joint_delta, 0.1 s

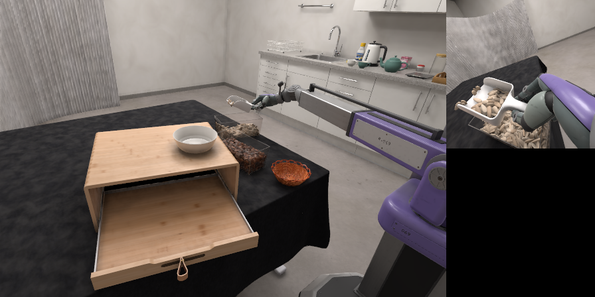R joints 109 88 322 62 -61 -3, -57 -896 155, 86 -14 -49, -19 -98 -6, 12, tips 15 32 121, 24 61 123, 6 57 122, -8 29 64, -17 31 57. Torso joints 520. Camera 849 60 594, -53 -70 -47, -81 58 4

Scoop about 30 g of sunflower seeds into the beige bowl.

R497526502397488518488t504518493i499492498m500495498r500500499l501500501
